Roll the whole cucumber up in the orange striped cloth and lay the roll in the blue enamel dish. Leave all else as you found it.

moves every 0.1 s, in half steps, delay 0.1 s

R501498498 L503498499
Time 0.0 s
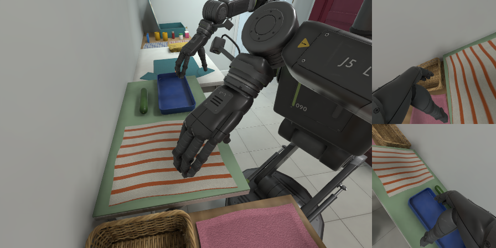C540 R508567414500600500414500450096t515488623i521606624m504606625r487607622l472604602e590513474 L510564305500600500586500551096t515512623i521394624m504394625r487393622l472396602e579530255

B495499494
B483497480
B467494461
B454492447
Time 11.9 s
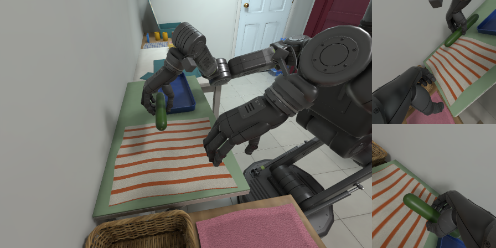C540 R480576358500600500402500482031t516523624i521570625m504570625r487569621l472567609e535571421 L526569307500600500600500499060t515490625i521415625m504415625r488414622l472412609e605544254

R552514410e501458460 L503504438500512500500
R543528423e505482460 L503504447500510500500
R531542451e507510470 L503502463500508500500
R517546477e506526485 L503502477500506500500
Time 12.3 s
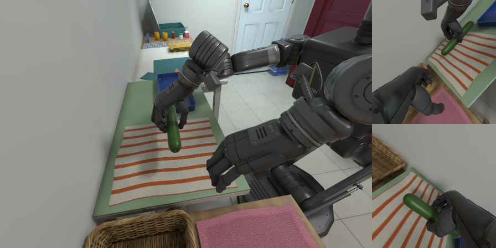C540 R491579339500600500402500482031t516523624i521570625m504570625r487569621l472567609e535563413 L527571294500600500599500490062t515492625i521415625m504414625r488414622l472412609e613547250

R506532497e502520496 L502498492
hold
R501496503500502500500 L501496503
R501494503
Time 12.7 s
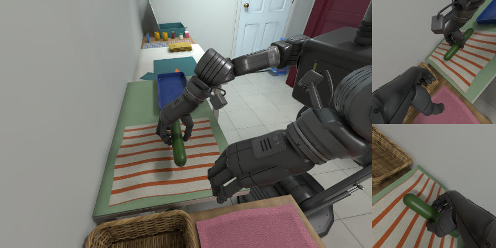C540 R493586336500600500402500482031t516523624i521570625m504570625r487569621l472567609e536567412 L527572291500600501599500487062t515492625i521415625m504414625r488414622l472412609e615548249

hold
hold
hold
R499498506 L502496505
L503494506
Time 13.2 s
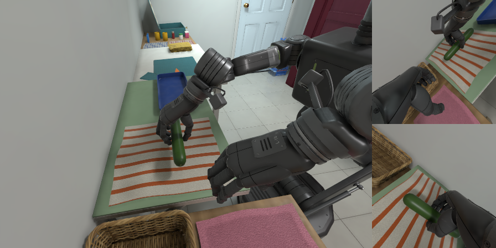C540 R493586336500600500401500483031t516523624i521570625m504570625r487569621l472567609e536567412 L527571291500600501599500487062t515492625i521415625m504414625r488414622l472412609e615548249

hold
hold
Rt499512498i499493499m500496499
L502498501
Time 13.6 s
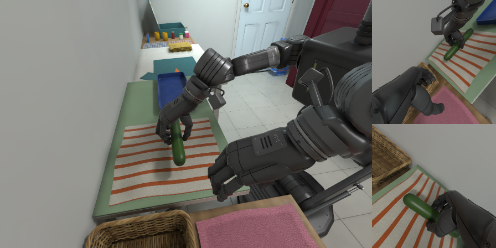C540 R492586336500600500401500483031t516523624i521570625m504570625r487569621l472567609e536567412 L527571291500600501599500487062t515492625i521415625m504414625r488414622l472412609e615548249

R503504504
R503522504500502500500
R501536503
R501540503500502500500
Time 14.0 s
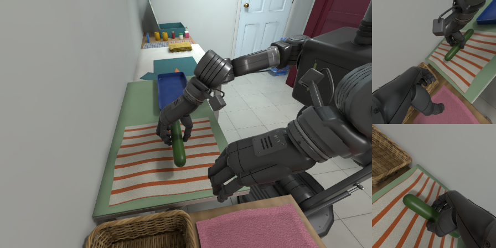C540 R493588337500600500401500483031t515523624i520569626m504570625r487569621l472567609e536568412 L527571291500600501599500487062t515492625i521415625m504414625r488414622l472412609e615548249

R502530501t500507499i500496499m500498499r500499500
R502516501t500501500i500499500m500499500r500499500
Rt500499500i500501500m500501500r500501500l500501500
Rt500499500i500502500m500502500r500502500l500502500
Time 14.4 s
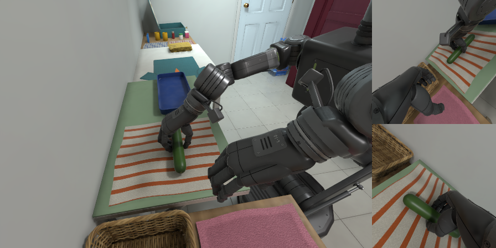C540 R492594336500600500401500484032t515522624i520570625m504570625r487569622l472567609e537572413 L527571291500600501599500487062t515492625i521415625m504414625r488414622l472412609e615548249

Rt500499500i500503500m500503500r500503500l500503500
Rt500498500i500503500m500503500r500503500l500503500
Rt500493500i500508500m500507500r500508500l500510500
Ri500506500l500512500
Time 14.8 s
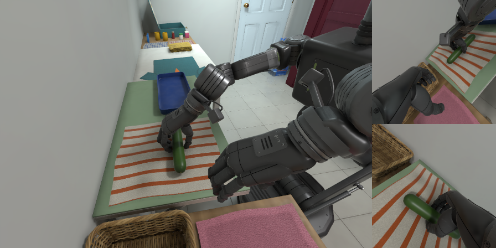C540 R492595336500600500401500484038t515520624i521573626m504573625r487572622l472569609e537572413 L527571291500600501599500487062t515492625i521415625m504414625r488414622l472412609e615548249

Rt500496500l500509500
hold
Rt500501500
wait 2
R503470504t500496500i500504500m500504500r500504500l501504500 L497504523
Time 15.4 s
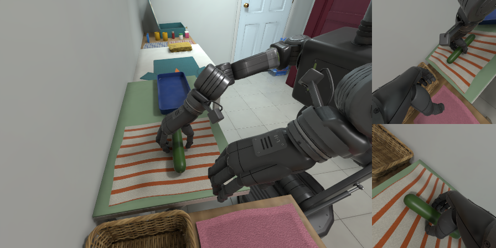C540 R492595336500600500401500484048t515515624i521579626m504578625r487579622l472581609e537572413 L527571291500600501599500487062t515492625i521415625m504414625r488414622l472412609e615548249

R503444506t500493500i500507500m500507500r500507500l501505500 L495512545
R515428519499496502500e491460513 L491520561
R531438536500492500500e487456543 L491522565
R552460561500486500500l500502500e484462582 L490522567
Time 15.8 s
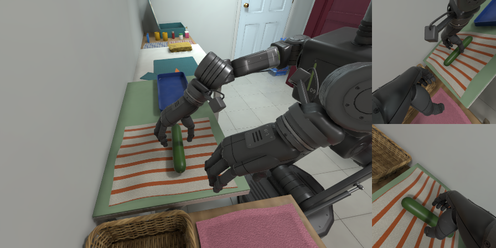C540 R493586337500600500401500483060t515509625i521584626m504584625r487585622l473585609e536568413 L526574298500600501599500487062t515492625i521415625m504414625r488414622l472412609e611548250

R570482577500480500500e488486600 L491524570
R580498589501476498500l500502500e496510606 L490526567
R579504587501476498500 L490530562
R566518573499480497500 L492540550e468510522
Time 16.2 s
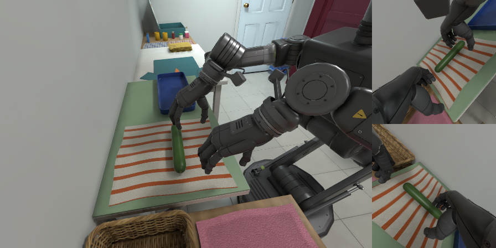C540 R506581351499600500404499471062t515508624i521585626m504585625r487586622l473588609e533564432 L523579311500600500599500487062t515492625i521415625m504414625r488414622l472412609e603549255

R550536556501486498500 L496552538e478516516
R527552530501492498500 L499554520e490520506
R512558511 L501550507
R504550500 L502542501
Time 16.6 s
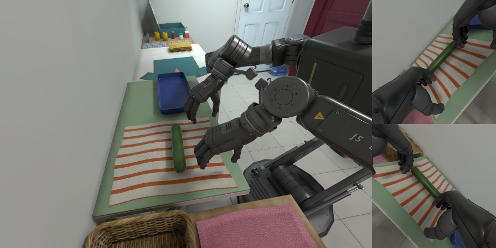C540 R515586363499600500408499462062t515508624i521585626m504585625r487586622l473588609e536570445 L522587319500600500599500487062t515492625i521415625m504414625r488414622l472412609e599552258

R503532499 L500528500
R502516501 L502514501
hold
hold
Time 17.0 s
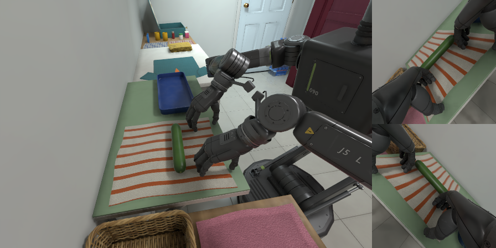C540 R516596363500600500408500461062t515508624i521585626m504585625r487586622l473588609e537575447 L521596319500600501599500487062t515492625i521415625m504414625r488414622l472412609e599556257

hold
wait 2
R501496498 L503498499
hold
hold
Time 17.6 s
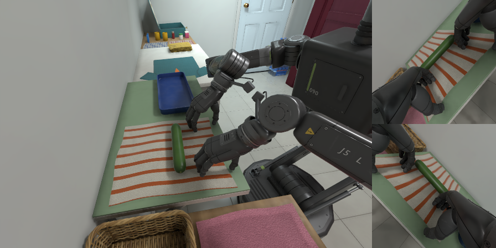C540 R516596363500600500408500461062t515508624i521585626m504585625r487586622l473588609e537575447 L521596319500600500599500487062t515492625i521415625m504414625r488414622l472412609e599556257

hold
R502498501
R502502501 L502500501
R502504501 L502502501
R502506501 L502504501
R502504501t500503500i500498500m500497500r500497500l500497500 L502506501t500497500i500503500m500503500r500503500l500503500
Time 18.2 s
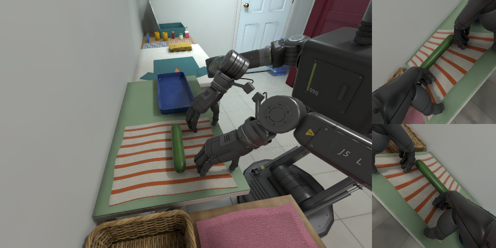C540 R516596363500600500408500461062t515508624i521585626m504585625r487586622l473588609e537575447 L521596319500600500599500487062t515492625i521415625m504414625r488414622l472412609e599556257

R504504502t501504500i500499500m500499500r500495500l500494500 L503506499t500493500i500504500m500502500r500506500l500506500
R504504500t501512499i500495500m500497500r500495500 L504508500t500498500i500502500m500502500r500502500l500503500
R506504501t501521498i500490500m500495500r500496500l500497500 Lt500496500i500503500m500505500r500503500l500502500
Rt501522497i500488499m500493499r500497500l500498500 L506508501t500494500i500503500m500502500r500504500l500503500
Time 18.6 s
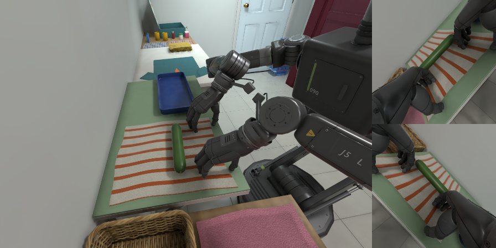C540 R516596363499600500408499461054t515514624i521584626m504583625r487581622l473582609e537575447 L522596319499600501599501487058t515490625i521418625m504415625r488418622l472417609e599556257

R505504503t502523495i500484498m500490499r500495500l500495500 Lt501484498i500508499m500504499
R505506503t502519494i500482497m500489498r500492500l500492500 L506506501t501482498i500509499m500505500r500504500l500503500
R505504503t501512496m500490499r500491500l500491500 L504506500t502475495i500513498m500508499r500503500l500503500
R505504503t500503500m500493500r500491500l500492500 L505504498t502475494i499515498m500510499r500506500l500506500
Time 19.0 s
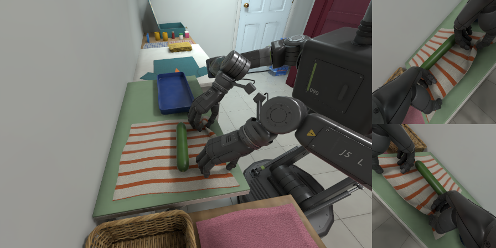C540 R516597362499600500408499461017t517539620i521570624m504573624r487576622l473577609e537576447 L522596319500600501599500487043t515480624i521424625m504419624r488422622l472420609e599556257

R507504504t499496503i500496500m500496501r500493500l500493500 L508504497t502481495i499514498m500510499r500507500l500507500
R507504504t499495503m500497501r500494500l500494500 Lt501488497i499513498m500509500r500508500l500508500
R507504504t499495503r500495500l500495500 L507504499t501493498i500510498m500509499r500508500l500508500
R508506502t500499501i499497500m500497500 Lt500495498i500508498m500508499r500508500l500508500
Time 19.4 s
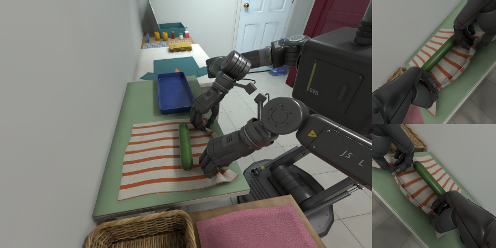C540 R517597363499600500408499461010t516540621i521564624m504566624r487565622l473567609e537576447 L523597319499600501599501487003t517454618i520441623m504431624r488431622l472429609e600557256

Rt500504499i499494499m500496500r500497500l500497500 L507504499t500495498i500507498m500507499r500506500
R508506502t501508497i499493499m500496500 L507504499t500494498i500508498m500505500r500504500l500504500
R507506504t501515494i500490498m501494499r500498500l500498500 Lt500493498i500509498m500504500r500503500l500504500
R507506504t501513495i500490498m501495499r500498500l500498500 L505506498t501492497i500510498m500503500r500503500
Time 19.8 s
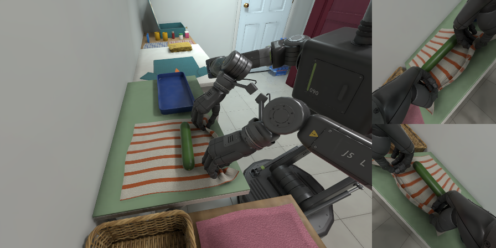C540 R518597363499600500408499461002t517544620i520560623m504561624r487561622l472563609e537576447 L524597319499600501599501487000t517454618i521441623m505439623r488438622l472436609e600557256

R507506504t501512495i500490497m500495499r500497500l500497500 L507506499t501491497i499511497m500504500r500504500l501504500
Rm500496499r500497500l500497500 Lt501491497i499511497m500504500
R508508502t502512495i499488496m500495499r500497500l500497500 L507506499t501492497i499510497m500504500r500504500l500503500
Li499511496r500503500l500503500
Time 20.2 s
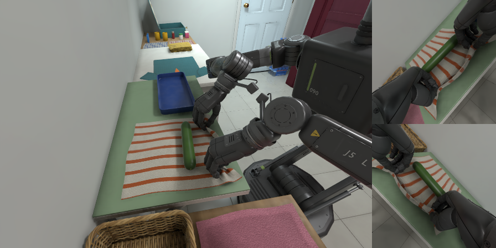C540 R518597363499600499408499461000t516547619i521560624m504557623r487558622l472560609e537576447 L524597319499600501599501487000t516450618i521444624m505443623r488442622l473441609e601557256

R508506502i499487496r500498500l500498500 L507508499t502491496i499513496m500503499r500503500l500503500
Rt502513494m500495498r500498500l500498500 L507506499m500503499r500502500l500503500
Ri499485495 Lt503490496m500503499r500502500
R505506503r500498500 Li500514495m500504499r500502500l500502500
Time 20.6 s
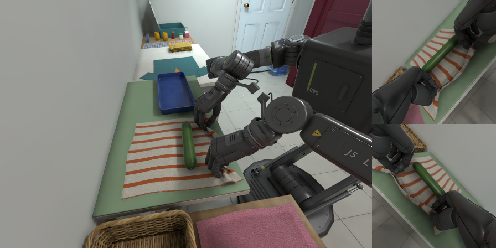C540 R519596363499600499408499461000t516547620i521560625m504557624r487556622l472557609e537576447 L525597319499600501599501487000t515450618i520444625m504445623r488446622l472444609e601557256

Rl500499500 Lt503489495r500502500
Rt502514494i500485495 Li499515494m500504499r500502500l500502500
Lt503488494m500504498
Rm500495498
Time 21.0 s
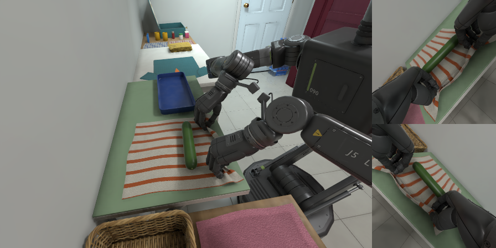C540 R519596363499600499408499461000t516547620i521560625m504556624r487554622l472556609e537576447 L525596319499600501599501487000t515450619i521445625m504446623r488448622l472446609e601557256

Rt502514493i499484494m500494498r500499500l500499500 Li499515494r500501500
hold
Rt502515493m501495498
Rm501495498 Lm500504499
R512504502 L511504501
R523498503i499483494l500499500 L524498501t503487494l500501500
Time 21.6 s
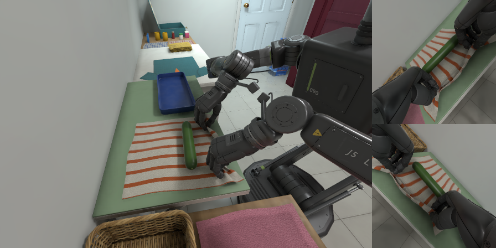C540 R519596363499600499408499461000t517548620i521560625m504555624r487553622l472555609e537576447 L525596319499600501599501487000t515450619i521445625m504446624r488449622l472447609e601557256

R534490504r500499500 L535490502i499515494m501504498
R537484506 L537484503498500499500i499515494
R530474507t501516492e496480498 L529474504m501505498r500501500
R517466507m500494498e494460503 L519466503
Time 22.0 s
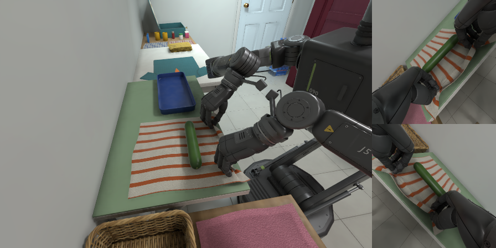C540 R525595364500600500408500461000t517548621i522560626m504555624r487552622l472554609e537576446 L531595320500600500599500487000t515449619i522446625m504446624r488449622l472448609e603556254

R495458504e493454505 L501458498l500501500
R477460501i498483494e495464502 L480458494t503486494i498515494
R457466500l501499500 L460464490t503486493
R445474498r500499500 L445472489
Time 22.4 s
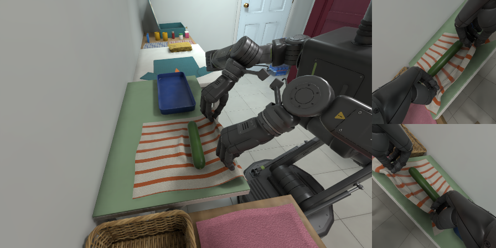C540 R523587364500600500408500461000t516547621i522560626m503554624r487552622l472554609e536568447 L529587319500600500599500487000t515449620i523446625m504446624r488450622l472449609e603552254

R436484498i499482493m501494497 L436484489t503485492i497516493m500506497r500501500l500501500
R432490496 L433490490
R434500497 L436500489
R443510497 L443510488
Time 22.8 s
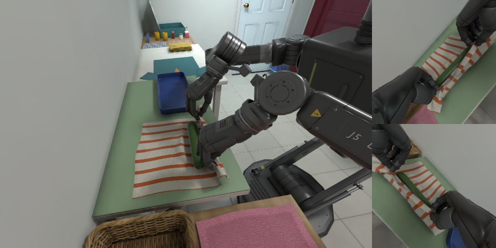C540 R510584363500600500408501461000t517547621i523559626m504554624r487551622l473553609e535566446 L516584317500600500599500487000t514449620i522446626m504446624r488451622l472449609e597551259

R452520497 L451520490e476506519
R458526498 L457524491
R464528499 L465528493
R470532500 L471532494
